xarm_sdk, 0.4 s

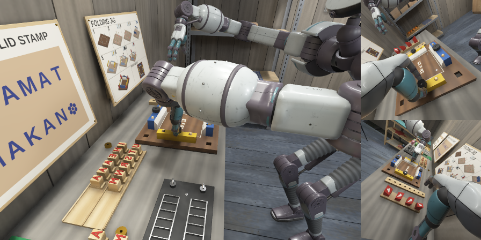R 716 -461 210, 0 1 -100, 49 87 1, 119, tips 22 -35 139, 30 150 140, 6 151 141. L 801 47 70, -1 -1 -100, 31 95 -1, 12, tips 24 -35 153, 23 -82 155, 9 -54 81. Camera 893 695 479, -14 -86 -50, -99 15 1
right.set_servo_cartesian([716.3, -460.9, 209.8, 179.6, -0.1, 150.8])
right.set_gripper_position(850)
right.move_thumb(21.5, -35.2, 139.3)
right.move_index(29.7, 149.9, 139.6)
right.move_middle(5.8, 151.1, 140.8)
left.set_servo_cartesian([801.3, 46.8, 69.8, -179.3, -0.1, 162.1])
left.set_gripper_position(89)
left.move_thumb(23.9, -35.2, 152.6)
left.move_index(22.9, -81.6, 154.7)
left.move_middle(9.1, -54.4, 81.0)

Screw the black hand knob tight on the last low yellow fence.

right.set_servo_cartesian([716.0, -460.9, 210.1, 179.5, -0.1, 150.8])
right.move_thumb(21.4, -35.4, 139.0)
right.move_index(29.7, 149.4, 139.4)
left.set_servo_cartesian([799.7, 46.9, 70.8, -179.3, -0.2, 153.3])
left.set_gripper_position(0)
left.move_thumb(24.6, -64.6, 142.1)
left.move_index(28.8, -49.4, 142.1)
left.move_middle(9.1, -55.4, 79.4)
